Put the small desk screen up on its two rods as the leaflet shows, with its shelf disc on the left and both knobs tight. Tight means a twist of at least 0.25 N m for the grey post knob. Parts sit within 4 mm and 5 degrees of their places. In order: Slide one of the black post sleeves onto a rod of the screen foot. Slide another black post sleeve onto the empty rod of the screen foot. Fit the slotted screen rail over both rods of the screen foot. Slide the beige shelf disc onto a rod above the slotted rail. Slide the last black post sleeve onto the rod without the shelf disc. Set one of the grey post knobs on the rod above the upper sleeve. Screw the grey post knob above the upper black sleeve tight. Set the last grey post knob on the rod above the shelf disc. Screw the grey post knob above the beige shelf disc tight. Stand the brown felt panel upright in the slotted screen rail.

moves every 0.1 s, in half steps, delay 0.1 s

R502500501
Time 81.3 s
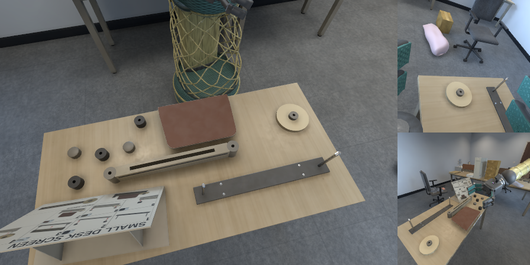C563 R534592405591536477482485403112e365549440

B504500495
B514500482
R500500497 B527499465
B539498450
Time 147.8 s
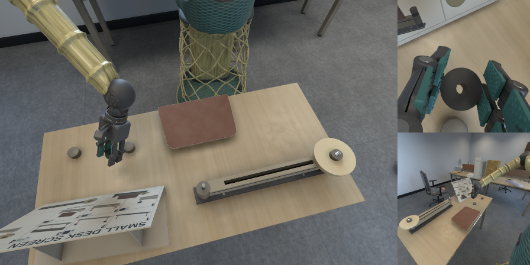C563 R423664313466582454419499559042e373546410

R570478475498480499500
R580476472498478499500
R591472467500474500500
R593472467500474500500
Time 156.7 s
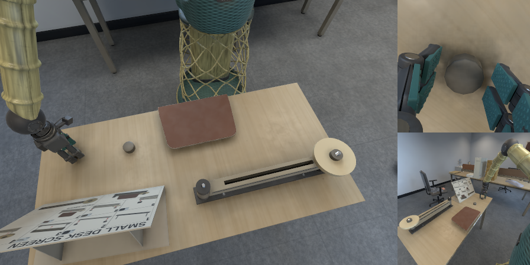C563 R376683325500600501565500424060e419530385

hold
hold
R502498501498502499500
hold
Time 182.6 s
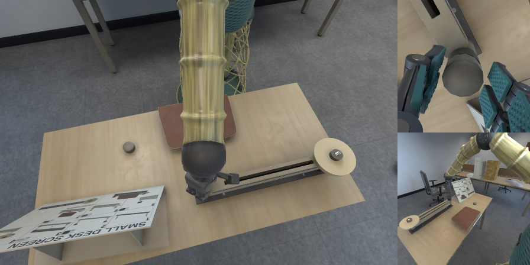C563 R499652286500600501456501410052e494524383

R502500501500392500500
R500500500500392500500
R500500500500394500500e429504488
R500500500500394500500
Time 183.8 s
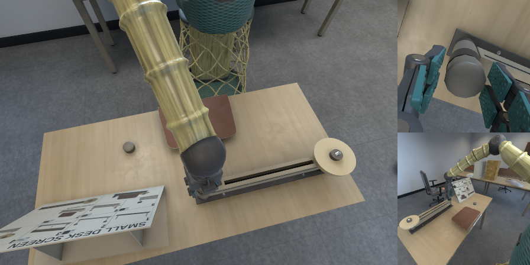C563 R499652286500600501591499542052e453529377

R502500501500394500500e450532491
R502500501500394500500
R500500500500392500500
R500500500500392500500
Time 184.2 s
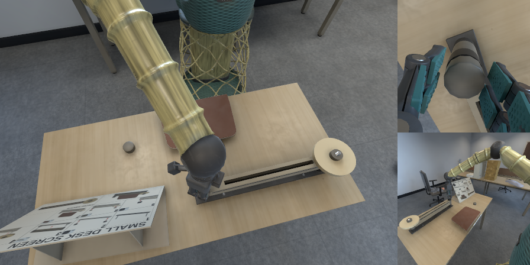C563 R499652286500600501531499595052e442536375

R500500500500392500500e460532493
R502502501500394500500
R500502500500394500500e466532495
R502500501500400500482
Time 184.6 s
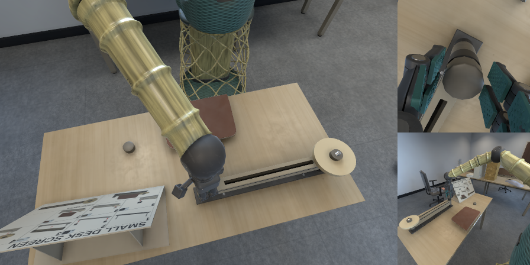C563 R499652286500600501451499587052e435542373

R502498501500436500500
R499500502500482500500
R499500502500540500500e506492502
R499500502500586500500
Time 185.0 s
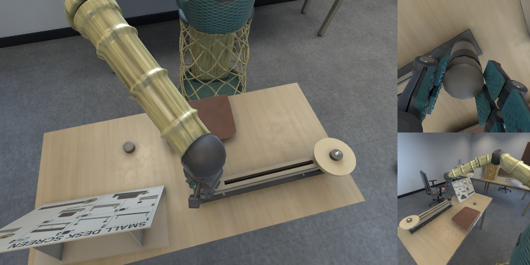C563 R499652285500600501416500555041e431546373

R499500502500606500500
R500500500500610500500e531470505
R500500500500610500500
R500500500500610500500
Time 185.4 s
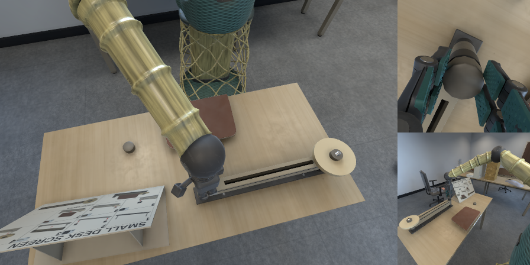C563 R499652286501600501474499596041e436541374

R500500500502608501500e541472505
R501500498502608501500
R501500498500608500500
R500498497500608500500
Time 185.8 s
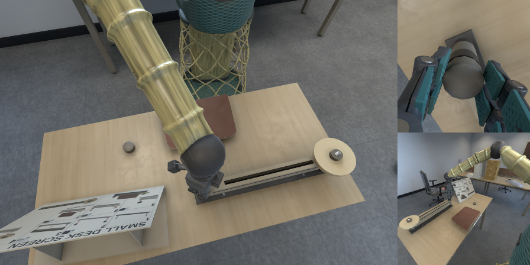C563 R499652286501600501553499585041e445534375

R500498497500608500500e549476508
R500498497500610500500
R498498496500608500500
R498498496500608500500
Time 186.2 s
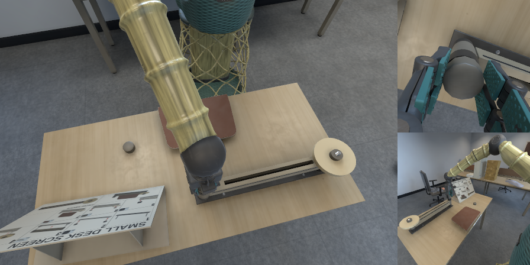C563 R499653286501600501598499519041e456528377

R498498496500608500500
R498498496500608500500e560484509
R498498496499608502500
R498498496499608502500
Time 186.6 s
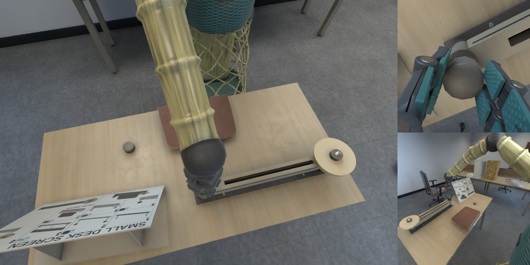C563 R500653286501600501581500441041e469524379

R497496498500610503500e565494513
R497496498500610503500
R494496498500608503500
R496496499502608501500
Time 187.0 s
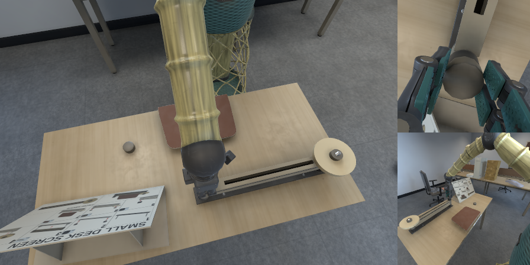C563 R500653286502600501511500401041e482523381

R496496499502608501500
R496496499503608502500
R496496499503608502500
R497496500502608501500e557518510
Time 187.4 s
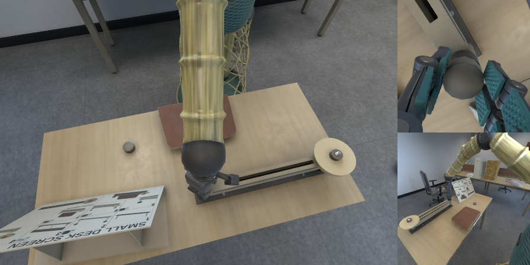C563 R500653286501600500435501424041e497525384

R496496502502608501500
R496496502502600501511
R498496503502564501500
R499496502500524500500
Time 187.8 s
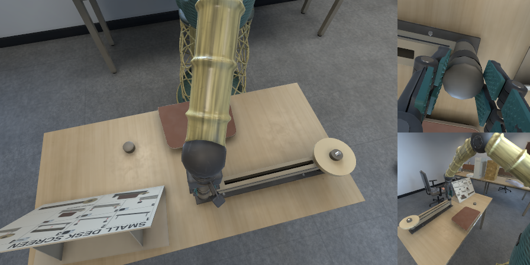C563 R499653285500600501400501494044e509529386

hold
hold
hold
hold
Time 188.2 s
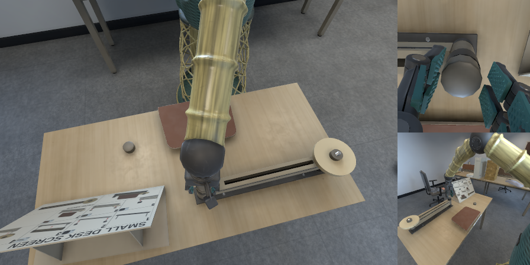C563 R499653286501600501400501505052e511529386

hold
hold
R502500501500456500500
R502500501500410500500
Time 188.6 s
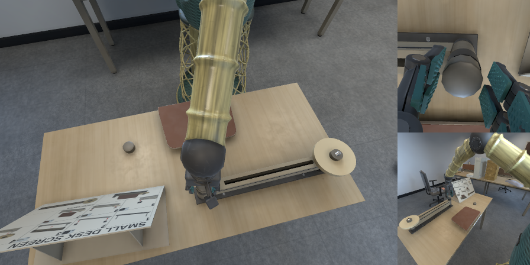C563 R499653286500600501400500500052e511529386

R498498499500394500500
R498498499500394500500
R502500501500394500500
R502500501500394500500
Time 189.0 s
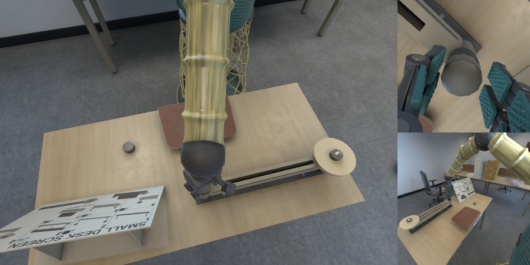C563 R499653286500600501430501429052e500525384

R500500500500394500500
R500500500500394500500
R500500500500394500500e431496487
R500498500500394500500
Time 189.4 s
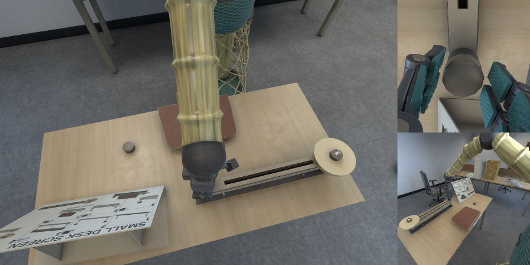C563 R499653286500600501504501400052e488523382

R499500502500394500500
R502502501500394500500
R502500501500394500500
R500500500500394500500e432514488
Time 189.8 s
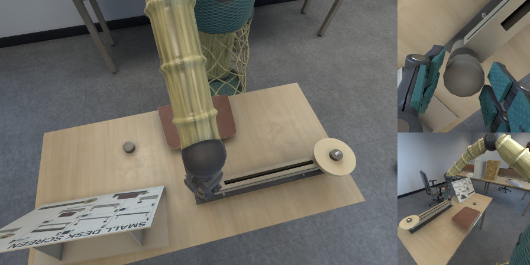C563 R499653286500600501575500434052e474524380

R500500500500394500500
R498500499500394500500
R500500500500394500500
R502500501500402500482
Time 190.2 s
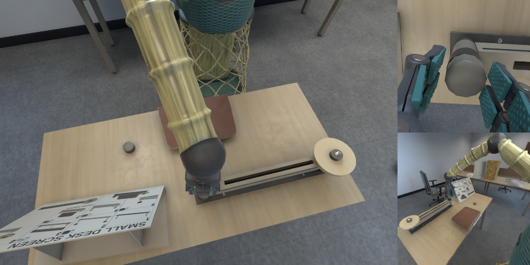C563 R499653286500600501600500509052e460527377

R500500500500436500500
R500500500500482500500
R498500499500534500500e509496501
R498500499500574500500
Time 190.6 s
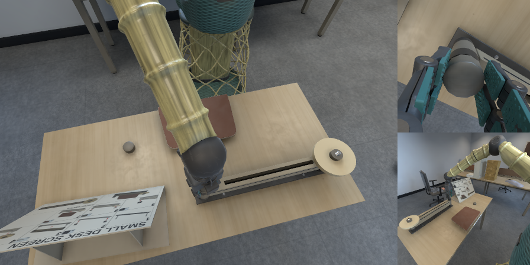C563 R500653286501600501591499542041e453530376

R498500499500590500500
R498500499500594500504
R498500499500594500500
R498500499500594500500
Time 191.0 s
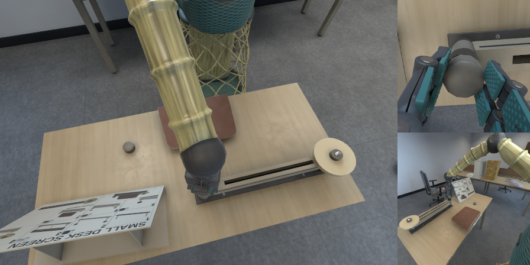C563 R499653286501600501598499478041e462526378

R498498499500594500500e550488509
R498498499500590500500
R498498499500564500500
R498498499499538502500
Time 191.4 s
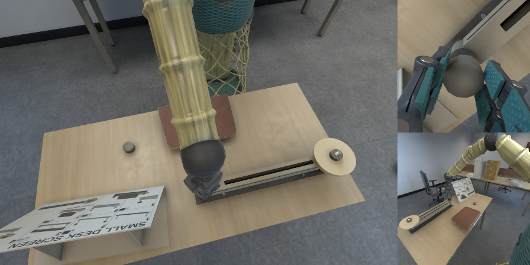C563 R499653286501600501564500423041e472524380

R498498499499528502500
R498498499499524502500
R498498499500524500500
R498498499500524500500
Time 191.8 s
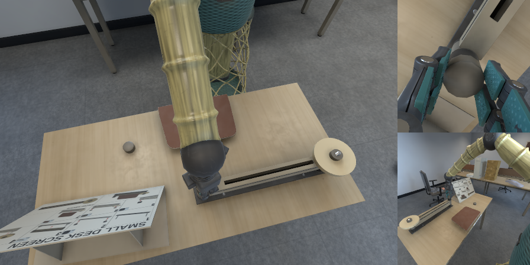C563 R499653286501600501547500412041e477523380

R498498499499524502500
R498498499500524503500
R498498499502524501500
R498498499500524500500
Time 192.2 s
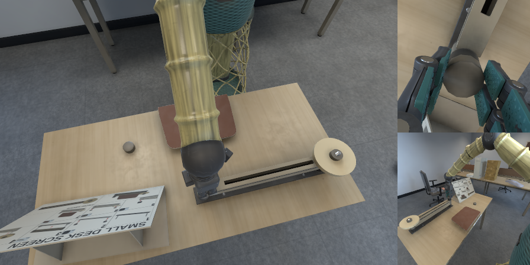C563 R499653286501600501530500405041e480523381

R498498499500522500500
R498498499502522501500
R498498499502524501500e509502501
R498498499502524501500
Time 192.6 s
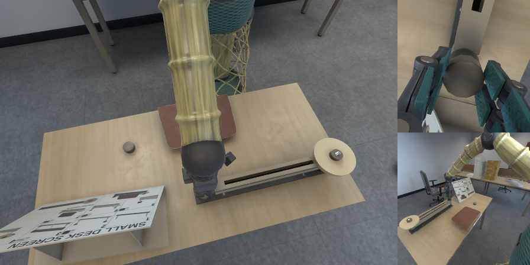C563 R499653286501600501514500401041e483523381

R498498499502524501500
R498498499502524501500
R498498499502524501500
R498498499502524501500
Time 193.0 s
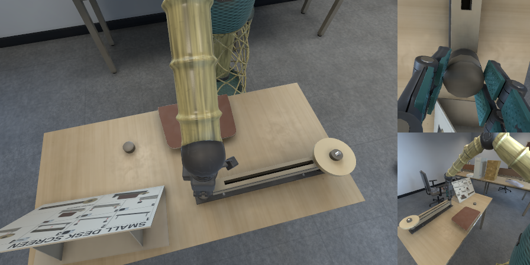C563 R499653286501600500496501400041e486523382

R498498499502524501500
R498498499502522501500
R498498499502522501500
R498498499502524501500
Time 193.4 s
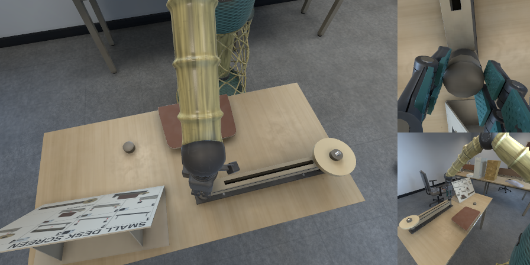C563 R499653286501600500479501402041e489523382

R498496499502524501500
R498496499502524501500
R498496499500524500500
R498496499500524500500
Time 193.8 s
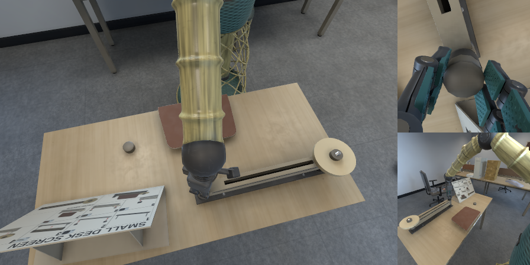C563 R499653286501600500462501407041e492524383

R498496499500524500500
R498496499500524500500
R498496499500524500500
R498496499500524500500
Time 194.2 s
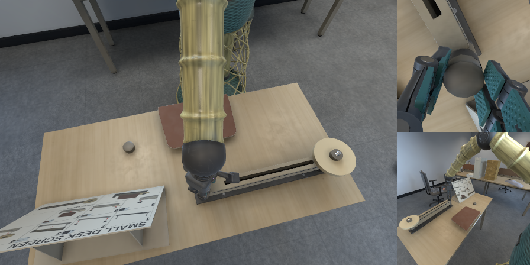C563 R499653286501600500447501415041e495524384

R498496499500522500500
R498496499500522500500
R498496499500514500500
hold
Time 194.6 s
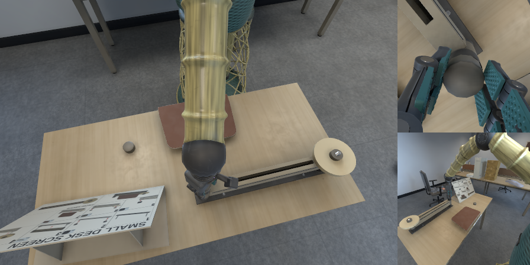C563 R499653286500600500434500425041e498525384

hold
R498496499500510500500
R498496499500518500500
R498496499500522500500
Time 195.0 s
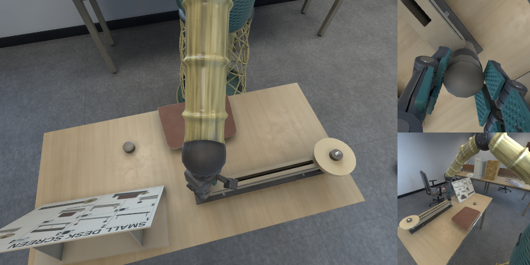C563 R499653286500600500430500429041e499525384

R498496499500522500500
R498496499500522500500
R498496499500522500500
R500500500500498500500
